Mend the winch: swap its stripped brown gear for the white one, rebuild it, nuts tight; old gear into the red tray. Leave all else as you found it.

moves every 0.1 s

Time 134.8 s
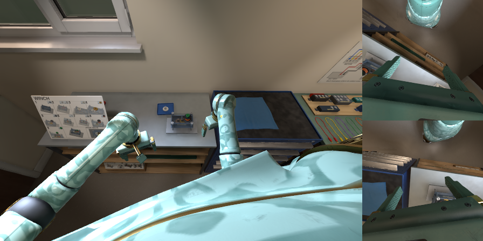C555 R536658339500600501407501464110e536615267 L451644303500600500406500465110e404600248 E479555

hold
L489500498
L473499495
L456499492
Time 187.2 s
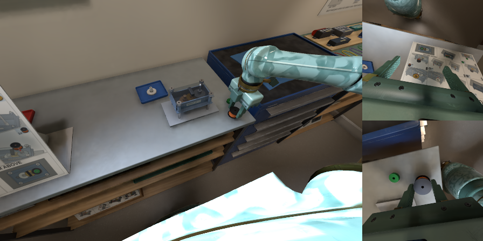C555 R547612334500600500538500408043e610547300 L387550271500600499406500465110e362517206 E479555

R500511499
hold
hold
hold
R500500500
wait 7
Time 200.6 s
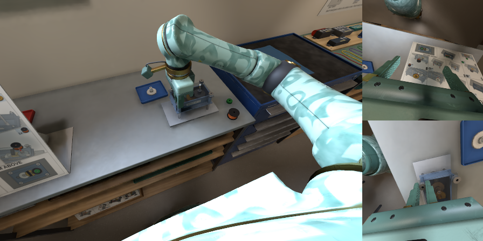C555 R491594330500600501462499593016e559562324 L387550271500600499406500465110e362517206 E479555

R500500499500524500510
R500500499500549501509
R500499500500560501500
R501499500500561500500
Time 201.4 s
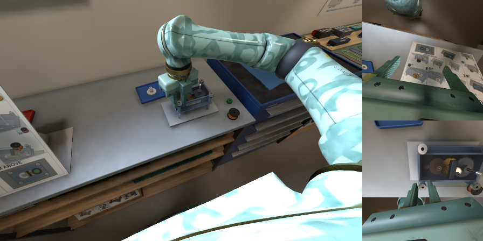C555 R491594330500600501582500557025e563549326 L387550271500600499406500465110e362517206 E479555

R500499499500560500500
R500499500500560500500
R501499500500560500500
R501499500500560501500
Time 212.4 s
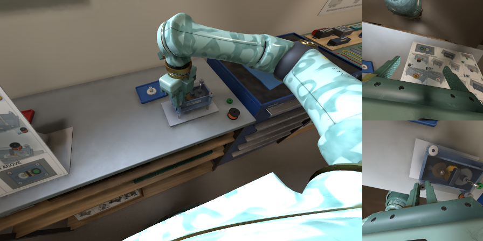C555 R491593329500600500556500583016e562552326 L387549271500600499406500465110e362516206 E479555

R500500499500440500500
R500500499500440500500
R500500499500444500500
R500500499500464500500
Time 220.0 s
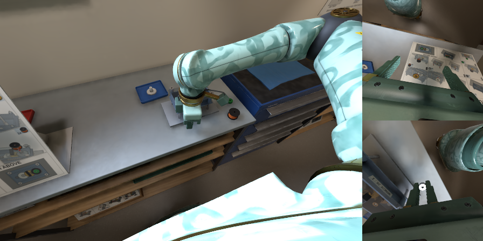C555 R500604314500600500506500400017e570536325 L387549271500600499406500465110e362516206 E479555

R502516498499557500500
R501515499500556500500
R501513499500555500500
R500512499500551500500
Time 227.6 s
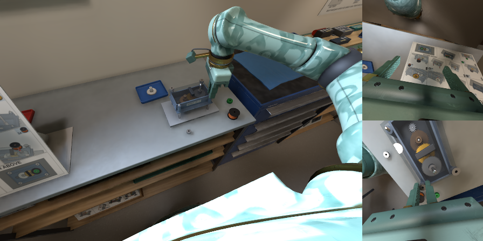C555 R521594341500600500493500600016e588551317 L387549271500600499406500465110e362516206 E479555

R501500500500549500509
R501500500500559500500
R500499500500560500500
R499498499500560500500
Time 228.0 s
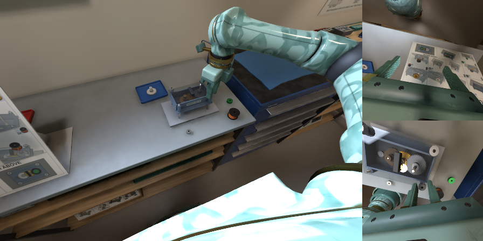C555 R521594341500600500571500570025e589547317 L387549271500600499406500465110e362516206 E479555

R500499499500561500500
R500499499500561500500e500485501
R500499500500560500500
R500499500500560500500
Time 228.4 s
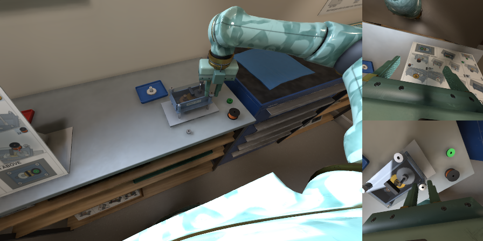C555 R521594341500600500600500499025e589541317 L387549271500600499406500465110e362516206 E479555

R501500500499560500500
R501500500500560500500
R500499499500560500500
R500499499500560500500
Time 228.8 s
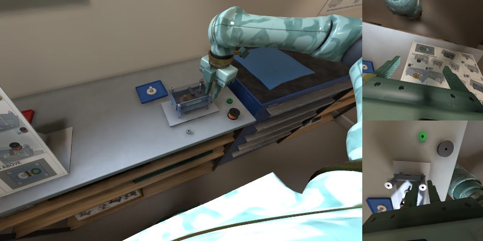C555 R521594341500600500553500415025e589537317 L387549271500600499406500465110e362516206 E479555

R500499499500560500500
R500499500500560500500
R500499500499560500500
R500500500499560500500
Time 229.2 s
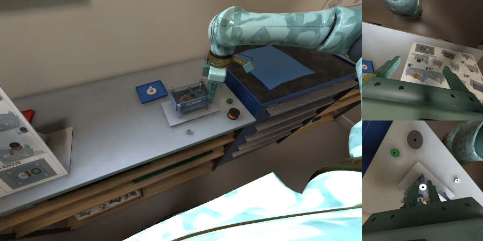C555 R521594341500600500467500406025e589533317 L387549271500600499406500465110e362516206 E479555

R500500499500561500500e500488499
R500499499500560500500 Le501497498
R500499499500560500500
R500499500500560500500
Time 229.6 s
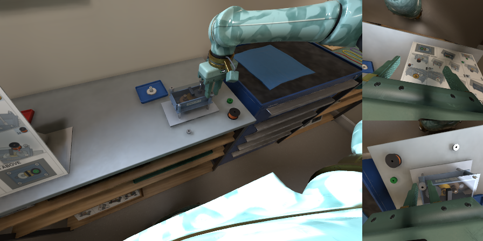C555 R521594341500600500406500467025e588528317 L387549270500600499406500465110e362515206 E479555

R500499500500560500500
R501499500500560500500
R501500499500560500500e497487499
R500500499500560500500
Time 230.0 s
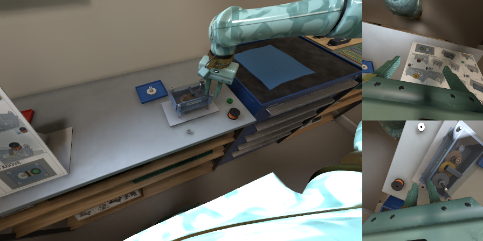C555 R521593341500600500410500543025e587523317 L387549270500600499406500465110e362515206 E479555

R500499499500556500500
R500499500500536501500
hold
R500500499500502500500
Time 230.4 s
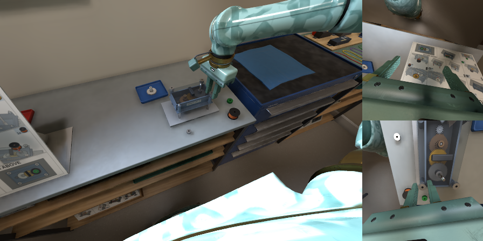C555 R521593341499600500445500583025e586520316 L387549270500600499406500465110e362515206 E479555

hold
hold
R500499500500475500484
R501499500500450500500
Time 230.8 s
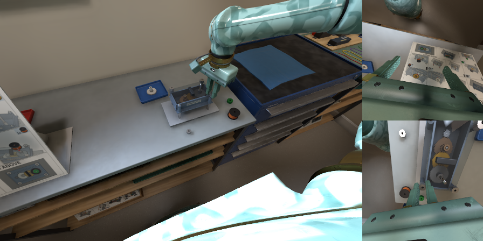C555 R521593341500600500426500568016e586521317 L387549270500600499406500465110e362515206 E479555

R501500500500440500500
R500500500500440500500
R500500500500440500500
R500500500500440500500
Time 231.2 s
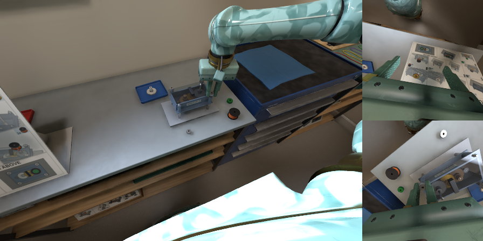C555 R521593341500600500401500485016e588526317 L387549270500600499406500465110e362515206 E479555

R500500500500440500500e503508500
R500500500500440500500
R500500500500440501500
R500500500500440501500
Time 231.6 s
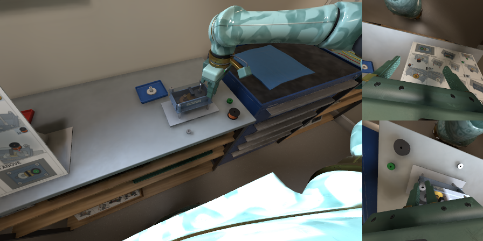C555 R521593341500600500449500414016e589530317 L387549270500600499406500465110e362515206 E479555

R500500500500440500500
R500500500501440500500
R499500500501439500500
R500500500500439500500
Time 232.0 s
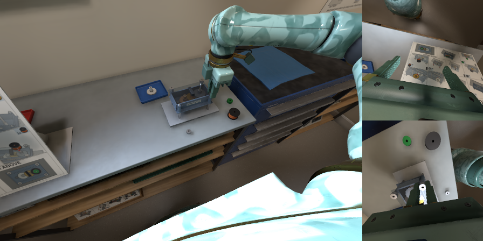C555 R521593341500600500536500407016e589535317 L387549270500600499406500465110e362515206 E479555

R500500500500440500500
R500500500500440501500
R500500499500440501500
R500500499500440500500e500507500
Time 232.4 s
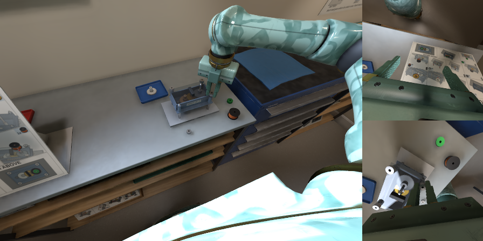C555 R521593341500600500595500469016e589540317 L387549270500600499406500465110e362515205 E479555

R500500499500440500500
R500500499500440500500
R500500499500440500500
R500500499500440501500
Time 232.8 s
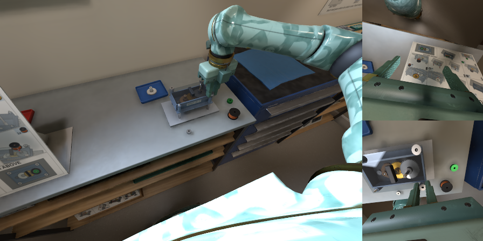C555 R521593341500600500584500554016e589543317 L387549270500600499406500465110e362515206 E479555

R500500499500440501500
R500500499500439501500
R501500500500439500500
R501500500500444500500
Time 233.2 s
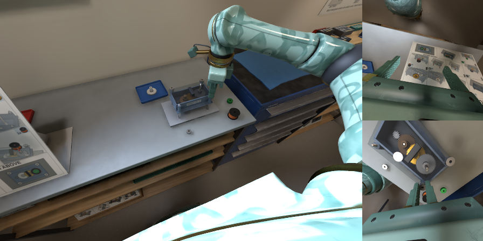C555 R521593341500600500521500598016e588548317 L387549270500600499406500465110e362515206 E479555

R501500500500465500500
R501500500500487500500
hold
hold
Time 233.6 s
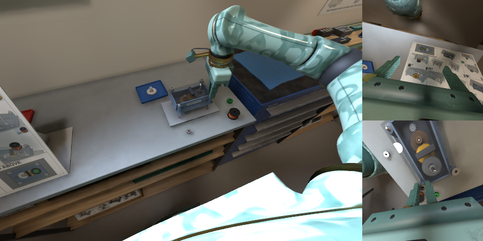C555 R521593341500600500489500599016e588550317 L387549270500600499406500465110e362515206 E479555

R501500500500525500510
R501500500500550500509
R500499500500560500500
R500499499500560500500
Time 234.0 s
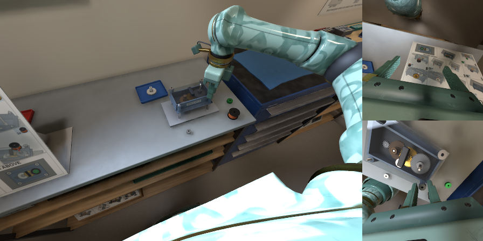C555 R521593341500600500555500584025e588547317 L387549270500600499406500465110e362515206 E479555

R500499499500560500500
R500499500500560500500
R500499500500560500500
R500499499500560500500
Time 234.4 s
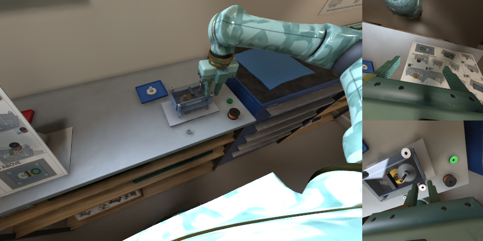C555 R521593341500600500599500510025e589542317 L387549270500600499406500465110e362515206 E479555

R500500499500560500500
R500500500500560500500
R501499500500560500500
R501499499500560500500
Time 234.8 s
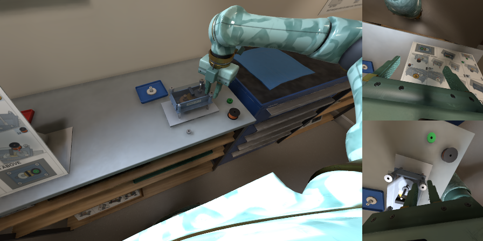C555 R521593341500600500570500429025e589538317 L387549270500600499406500465110e362515206 E479555

R500499499500560500500e499486500
R500499500500561500500
R500499500500560500500
R500500499500560500500
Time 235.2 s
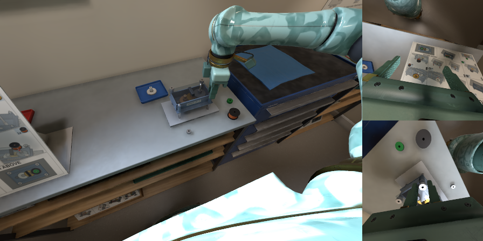C555 R521593341500600500489500401025e589533317 L387549270500600499406500465110e362515206 E479555

R500500499499560500500
R500499500499560500500
R500499500500560500500
R500499499500560500500
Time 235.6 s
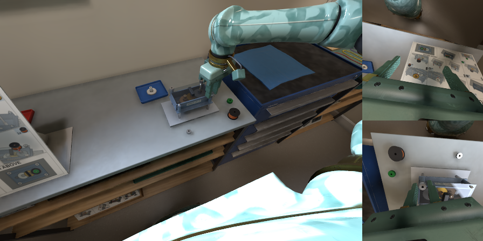C555 R521593341500600500415500447025e588529317 L387549270500600499406500465110e362515206 E479555

R501499499500560500500
R501499500500560500500
R500500500500560500500e497486499
R500500499500560500500
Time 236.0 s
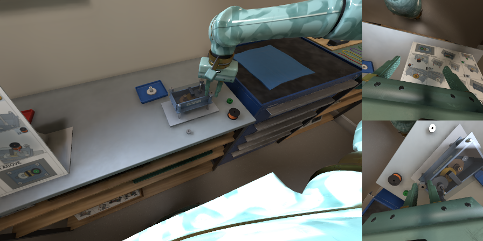C555 R521594341500600500405500532025e587524317 L387549271500600499406500465110e362516206 E479555

R500499499500560500500
R500499499500556500500
R500499500500536501500
hold
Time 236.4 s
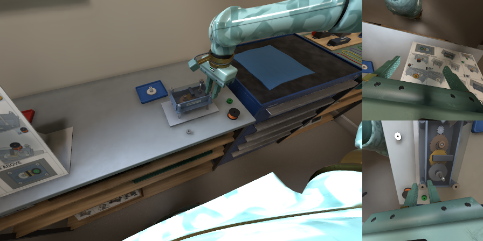C555 R521594341500600500444500583025e586520316 L387549271500600499406500465110e362515206 E479555

R501500500500502500500
hold
R500500499
R500499499500495500484
R500499499500475500500
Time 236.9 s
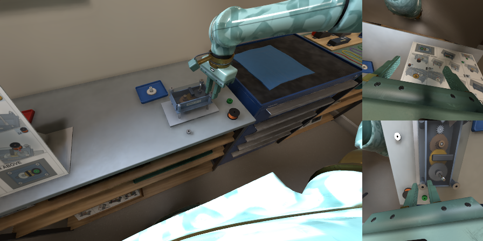C555 R521594341500600500443500582017e586520316 L387549271500600499406500465110e362515206 E479555

R500500500500453500500
R500500499500442500500
R500500499500440500500
R500500499500440500500
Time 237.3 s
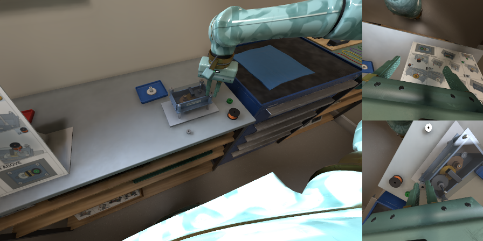C555 R521594341500600500402500518017e587525317 L387549271500600499406500465110e362515206 E479555

R500500499500440500500
R500500499500440500500
R500500499500440500500
R500500499500440500500
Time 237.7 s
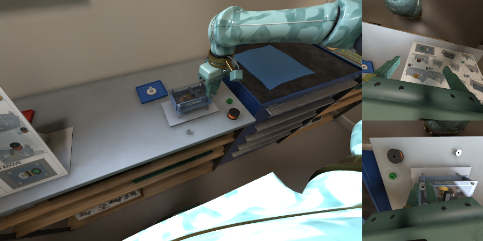C555 R521594341500600500417500444017e588530317 L387549271500600499406500465110e362515206 E479555

R500500499500440500500e502507500
R500500499500439500500
R500500499500439500500
R500500499500440500500
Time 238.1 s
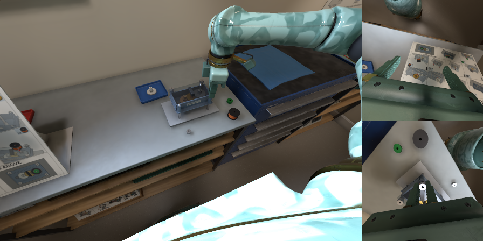C555 R521593341500600500503500400017e589534317 L387549271500600499406500465110e362515206 E479555

R500500499500440500500
R500500499500440500500
R500500500500440500500
R500500500500440500500
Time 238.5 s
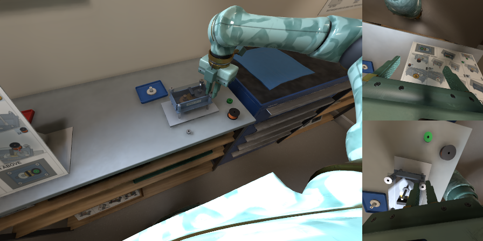C555 R521593341500600500573500431017e589538317 L387549271500600499406500465110e362515206 E479555

R500500500500440500500
R500500500500440500500
R500500500500440500500
R500500500500440500500
